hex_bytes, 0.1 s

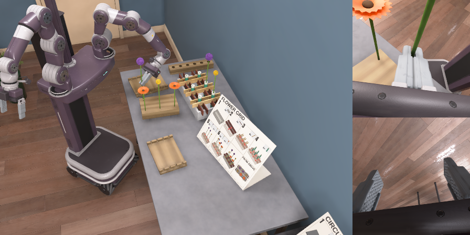R -745 1047 1031, -13 94 -33, 93 0 -38, 94. L -204 1250 1476, -58 49 -66, -76 -2 65, 4. Base. Camera 1442, 0 72 69, 100 0 0

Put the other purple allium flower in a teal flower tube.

8008008008008008000007EE7E279189680F7B5EFD800800800
